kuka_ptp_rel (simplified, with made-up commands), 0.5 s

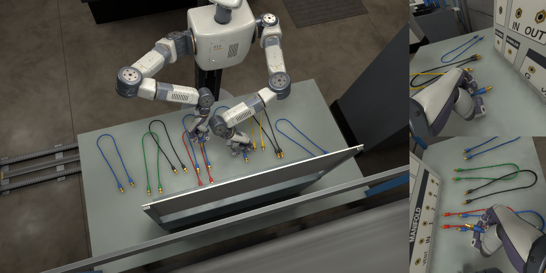R joints 117 47 -121 131 -115 84 31, 509 -213 98, 73 27 -63, -17 -82 -55, 3, tips 18 33 106, 18 58 109, 7 45 62, -10 43 56, -22 42 51. L joints 91 -8 -105 72 -113 110 -3, 584 -37 31, 45 0 -89, 1 -100 0, 14, tips 17 -27 106, 17 -68 108, 6 -43 74, -10 -40 66, -22 -39 60. Torso joints 651. Base. Camera 985 -370 1350, -37 13 -92, 27 96 2

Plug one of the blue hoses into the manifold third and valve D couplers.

R: PTP_REL {A1 -0.04, A2 0.14, A3 -0.01, A4 0.11, A5 -0.12, A6 0.00, A7 0.01}
R: GRIP(0.0)
L: PTP_REL {A1 -7.95, A2 1.71, A3 3.93, A4 -3.18, A5 -10.01, A6 0.85, A7 -2.68}
L: GRIP(14.1)
